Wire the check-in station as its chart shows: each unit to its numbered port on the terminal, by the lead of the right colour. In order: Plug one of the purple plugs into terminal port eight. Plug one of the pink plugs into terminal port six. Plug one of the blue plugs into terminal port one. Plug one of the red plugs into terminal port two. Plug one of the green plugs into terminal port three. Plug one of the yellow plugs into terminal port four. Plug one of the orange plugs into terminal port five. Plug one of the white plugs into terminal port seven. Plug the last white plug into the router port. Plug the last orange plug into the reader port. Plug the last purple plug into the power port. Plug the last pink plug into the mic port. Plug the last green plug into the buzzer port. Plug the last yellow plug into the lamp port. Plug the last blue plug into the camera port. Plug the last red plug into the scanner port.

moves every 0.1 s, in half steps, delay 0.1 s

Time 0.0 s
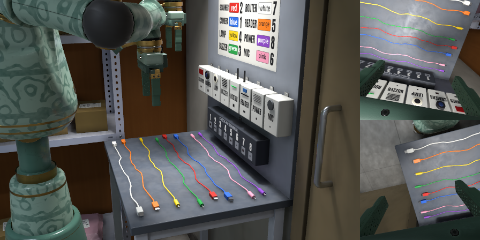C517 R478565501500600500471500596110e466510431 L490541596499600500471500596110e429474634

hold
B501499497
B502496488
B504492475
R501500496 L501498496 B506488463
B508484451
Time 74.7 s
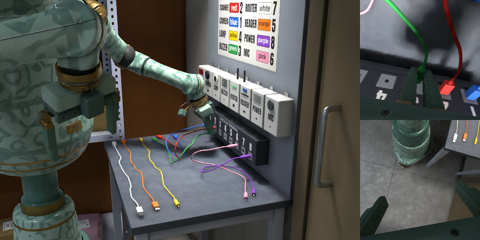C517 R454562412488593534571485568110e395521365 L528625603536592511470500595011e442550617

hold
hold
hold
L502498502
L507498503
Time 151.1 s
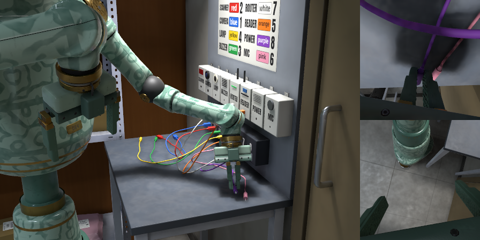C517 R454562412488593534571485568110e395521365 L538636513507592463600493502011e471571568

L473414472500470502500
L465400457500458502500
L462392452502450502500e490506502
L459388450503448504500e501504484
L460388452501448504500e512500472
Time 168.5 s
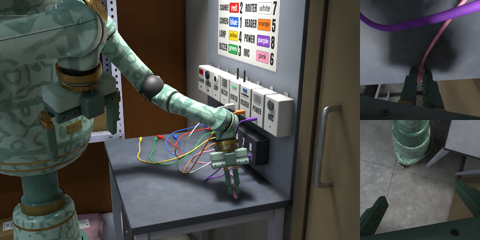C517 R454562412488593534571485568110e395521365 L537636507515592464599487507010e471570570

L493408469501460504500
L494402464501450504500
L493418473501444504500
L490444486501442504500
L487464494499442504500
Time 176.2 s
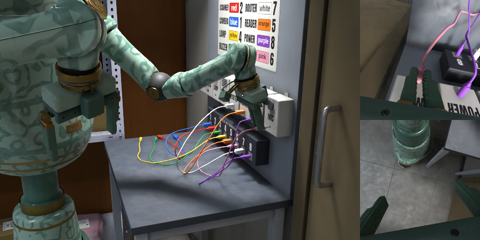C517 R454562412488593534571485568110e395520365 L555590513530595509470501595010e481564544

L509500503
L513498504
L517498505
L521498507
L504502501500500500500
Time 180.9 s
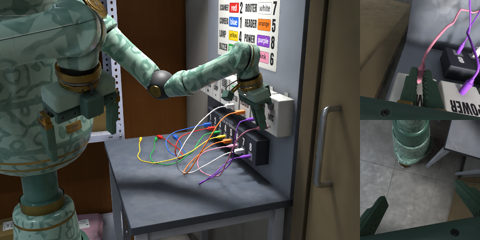C517 R454562412488593534571485568110e395520365 L557590514529595509470500595010e482563544

L507500503
L507500503498498498500
L505500503
L505500503498500500500
hold
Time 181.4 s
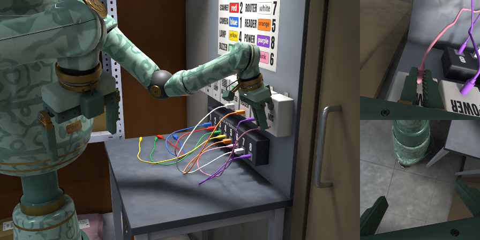C517 R454562412488593534571485568110e395520365 L557590514530595507470502595010e482563544

L507500503
L509500505
L509500505500500500500
hold
L509500505500500500500
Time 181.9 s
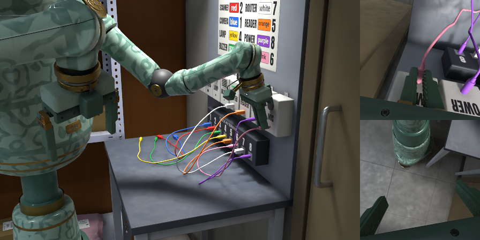C517 R454562412488593534571484568110e395520365 L558590514529596507470502595010e483562544

L509500505500500502500
L509500505
L511500506500498500500
L511500506500498500500
L511500506500500502500
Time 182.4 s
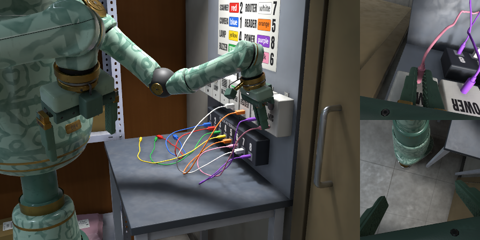C517 R454562412488593534571484568110e395520365 L558589514526596507470502595010e484561543

L511500506500500502500
L511502506498498502500
L507502505498498502500
L507500505500500502500
L507500505500500502500
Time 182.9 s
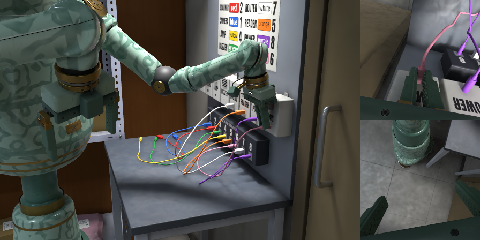C517 R454562412488593534571484568110e395520365 L559590514523597506469502595010e485559542

hold
L509500507500500500500
L509500507500500500500
L511500506498500500500
L511500506498500502500
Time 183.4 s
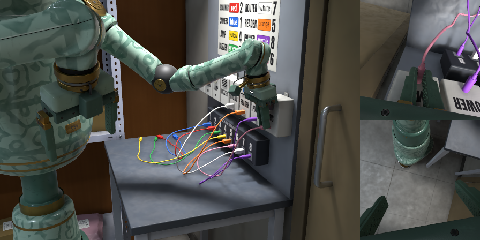C517 R454562412488593534571484568110e395520365 L559590515520598505470501595010e486558542

hold
L511500506500498500500
L511500506500498502500
hold
hold
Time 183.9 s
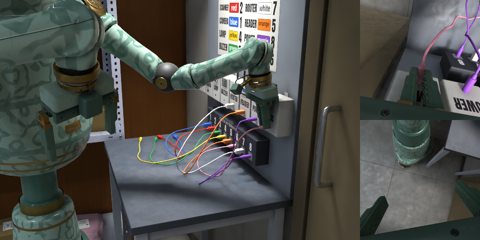C517 R454562412488593534571484568110e395520365 L559590514516599504470501595010e487556541

hold
L502502502500500500500
hold
hold
hold
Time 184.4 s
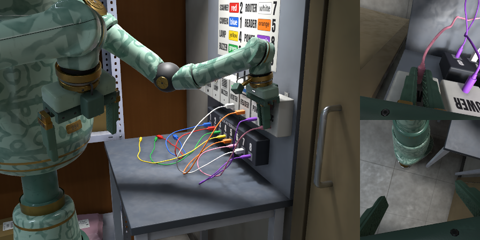C517 R454562412488593534571485568110e395520365 L559590514515599504470501595010e487556540

hold
hold
L500502502
hold
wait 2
L500502500500500500513
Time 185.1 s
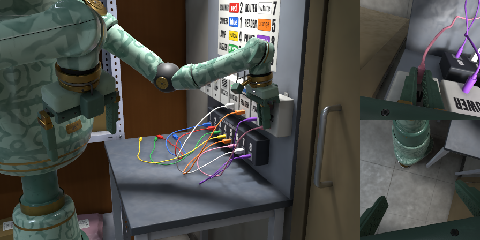C517 R454562412488593534571485568110e395520365 L559590514516599504470501595010e487556540

hold
hold
hold
hold
hold
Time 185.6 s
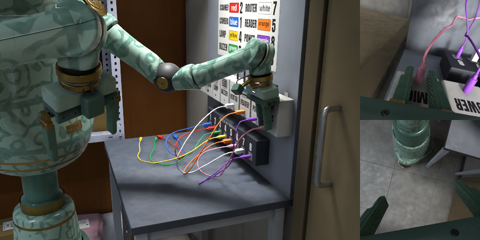C517 R454562412488593534571485568110e395520365 L559590514516599504470501595023e487557540

hold
L481482495
L462468490
L441484489500496500500
L424512494502490498500
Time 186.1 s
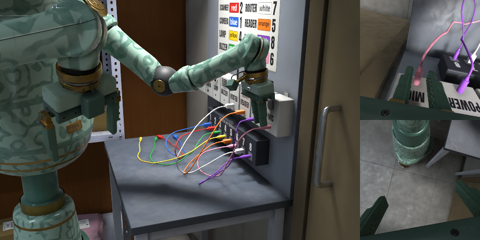C517 R454562412488593534571485568110e395520365 L552586513516599504469501595023e482561537

L402542498502484498500
L387560500504480497500
L380566499504480497500e387572500
L379568502504480497500e387562517
L379568514502480498500e385554529
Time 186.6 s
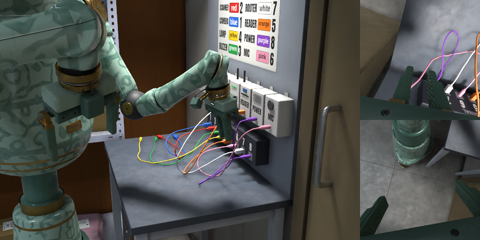C517 R454562412488593534571485568110e395520365 L524601513518598508454501589023e456580535

L381566530502478500500e386544545
L394560556502474500500
L406552584504470497500
L427540609506470497500e414512581
L446530626506470499500e433502584
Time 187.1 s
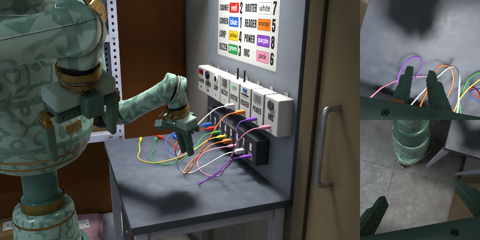C517 R454562412488593534571485568110e395520365 L499615530518597515434501575023e429588552

L459524634506470499500e443494584
L463520634504470499500e447486584
L464518636506472499500e449480585
L465516633506472499500e449472583
L465518633506472497500e450466579
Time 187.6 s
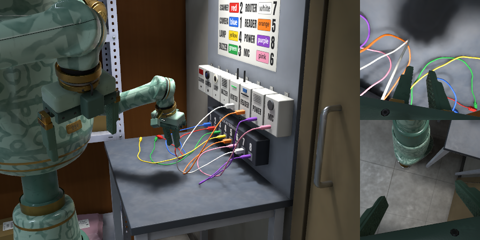C517 R454562412488593534571485568110e395520365 L489620565514596524417499555023e414583575

L465518633506472497500e451462573
L463518634506472497500
L465516633504472499500
L465518633504472499500
L465518633506472497500e470464541
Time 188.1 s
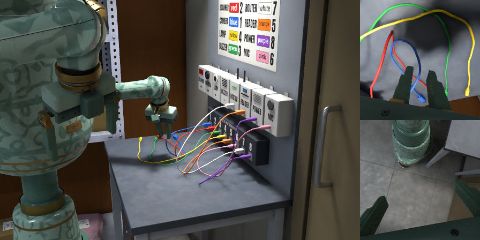C517 R454562412488593534571485568110e395520365 L480625600509595530405499532023e403574591

L463516634508468497500e475468534
L461516630508464497500e486476525
L459518620506470497500
L460522604504480499500
L471532572504488499500
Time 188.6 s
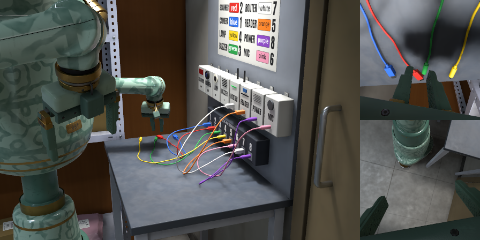C517 R454562412488593534571485568110e395520365 L470630633502593536400500507023e399567598

L484540541504492499500
L494528515502496500500
hold
L502502498
hold
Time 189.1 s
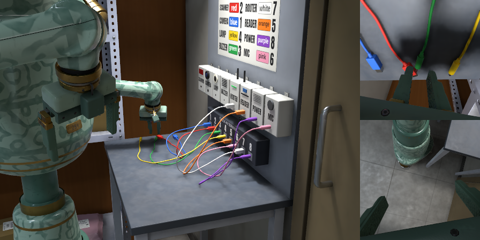C517 R454562412488593534571485568110e395520365 L468636638501593538400500503023e400567598

hold
hold
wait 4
L503508504
L505516505
L503518506
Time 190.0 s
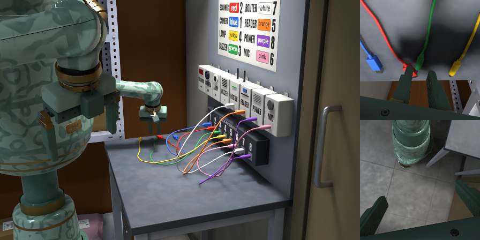C517 R454562412488593534571485568110e395520365 L468637639501593538400500503023e401568598

L500516502
hold
hold
hold
L500502500
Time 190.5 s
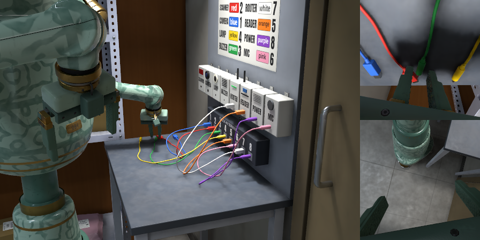C517 R454562412488593534571485568110e395520365 L469640639501593538400500503023e402568598

L500508500
L500510500
L500510500
L500510500
L500512500
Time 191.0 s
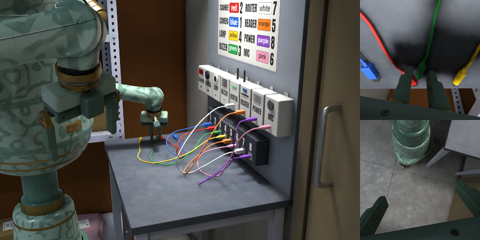C517 R454562412488593534571485568110e395520365 L469642639501593538400500503023e403569598

L498510500
hold
L500500500
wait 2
L500500500500500500496
hold
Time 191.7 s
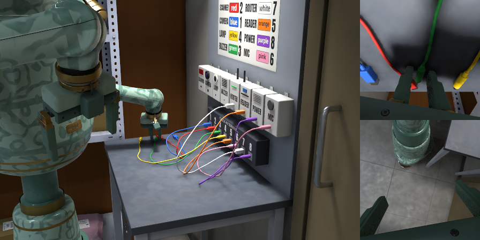C517 R454562412488593534571485568110e395520365 L469644639501593538400500503022e403569597

L498500502500500500497
L499500504
L499502504
L500506502
L500506502
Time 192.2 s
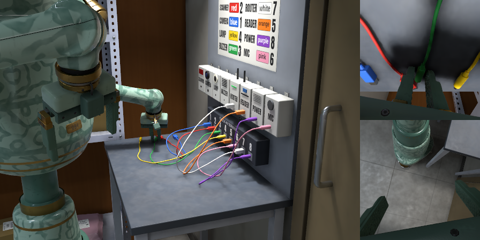C517 R454562412488593534571485568110e395520365 L469644640501593538400500503018e403569598

hold
hold
L500504500500500500482
hold
hold
hold
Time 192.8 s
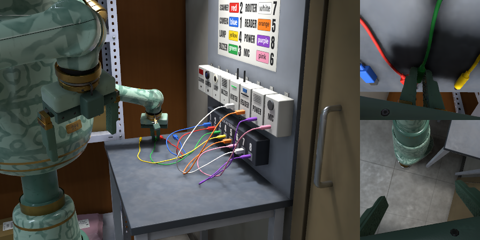C517 R454562412488593534571485568110e395520365 L469644640502593538400500503011e403569597

hold
hold
L498480500500502500500
L502456500500506500500e484484515
L509440492498510500500e485480519
L521434482498518502500e491480518
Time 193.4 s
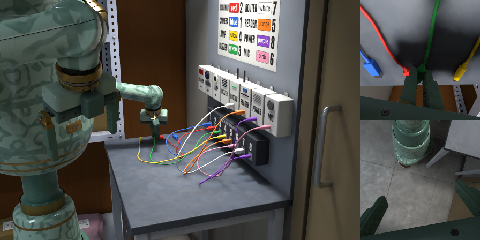C517 R454562412488593534571485568110e395521365 L469637639503593537400500507011e401567600

L541426465500532502500e497480521
L559420450500544500500e505478528
L569420438500548500500e517478532
L574422435498550500500
L578426430498552500500
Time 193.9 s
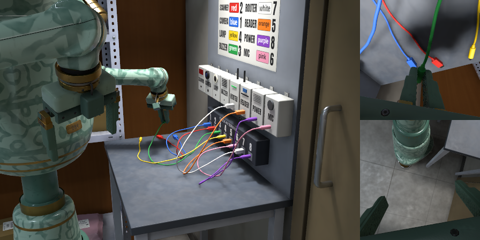C517 R454562412488593534571485568110e395520365 L484616626516593534410500543011e403561607

L581432426500554500500
L581438424500552500500
L583442424498552500500
L583444424498552500500
L583444424498550500500
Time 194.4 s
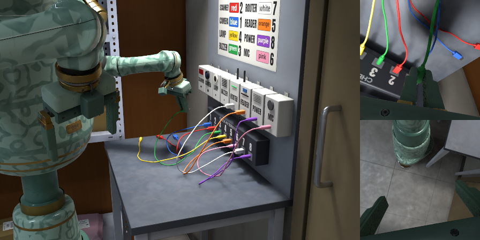C517 R454562412488593534571485568110e395520365 L505600606530593523439500579011e420556615

L581446428500550500500
L576452435500546500500
L564464455498534498500
L553478477498520498500
L546492494
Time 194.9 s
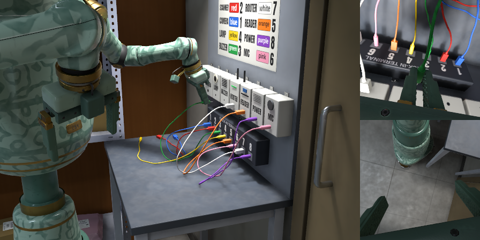C517 R454562412488593534571485568110e395520365 L523590592536593512469500595011e440549618

L541498505
L526500508
L509500505
hold
hold
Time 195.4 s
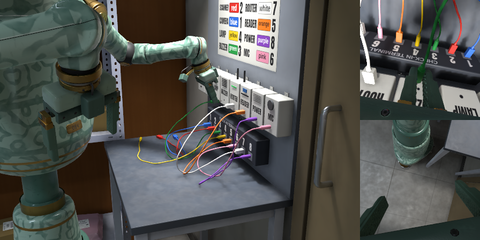C517 R454562412488593534571485568110e395520365 L529590593536593511470500595011e444547618

hold
L503500506
L506500511498500498500
L508498511
L507498507
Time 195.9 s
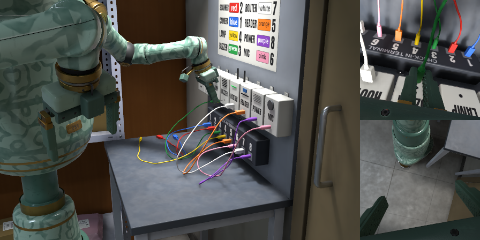C517 R454562412488593534571485568110e395520365 L530590595537592510470501595011e444548618

L505498503
hold
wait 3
L500500500
L504500501
L507500503
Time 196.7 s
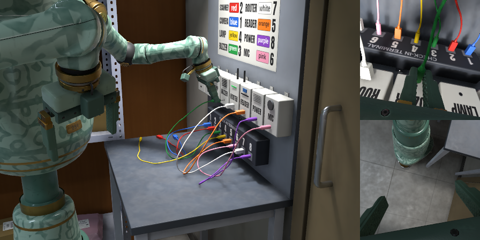C517 R454562412488593534571485568110e395520365 L531590595537592510470501595011e445548618

L509498503
L511498502
L513500504
L511500504
L513500506
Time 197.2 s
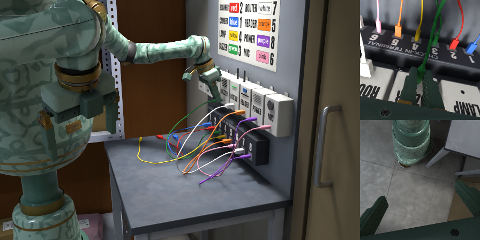C517 R454562412488593534571485568110e395520365 L533590596537592510470501595011e447547618

L513500504
L515500506
L517500507
L519502507
L519500507
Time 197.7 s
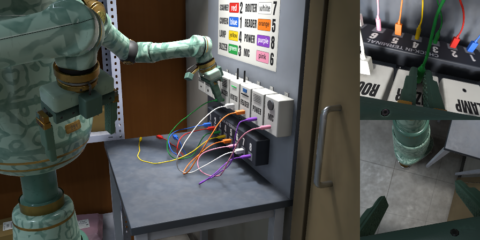C517 R454562412488593534571484568110e395520365 L535590596536593510470501595011e448546617

L502502502500500500500
L502500502502500498500
hold
hold
hold
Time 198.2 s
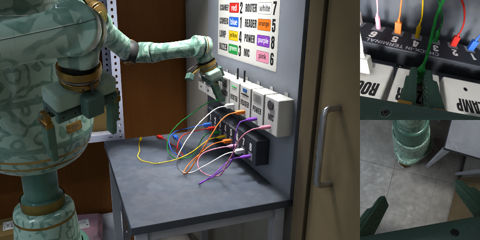C517 R454562412488593534571485568110e395520365 L535590596536593510470501595011e448546617

hold
L500500500
L496500501
hold
hold
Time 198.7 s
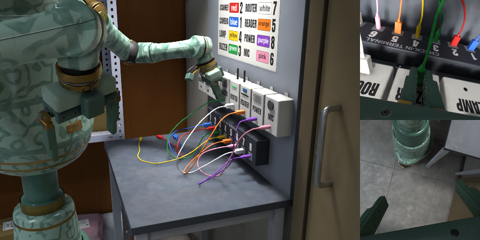C517 R454562412488593534571485568110e395520365 L535590596537592511470501596011e447546617

hold
L496500499500500502512
hold
hold
hold
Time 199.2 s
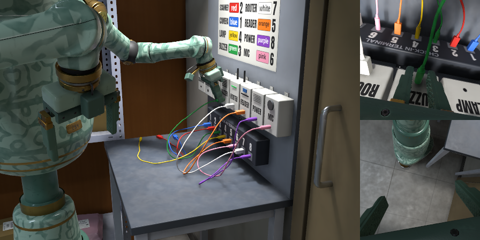C517 R454562412488593534571485568110e395520365 L534590596536593511470501596023e448546618

hold
hold
L483482497
L465468496500498500500
L447478511500488500500
L438504528500476500500
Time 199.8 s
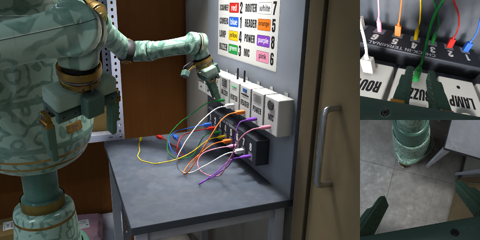C517 R454562412488593534571485568110e395520365 L528586597536593512467501595023e443546619

L421532551500462500500
L406548568500452500503e404546483
L399560575500448500500
L397566574502448502500
L400574567502454502500
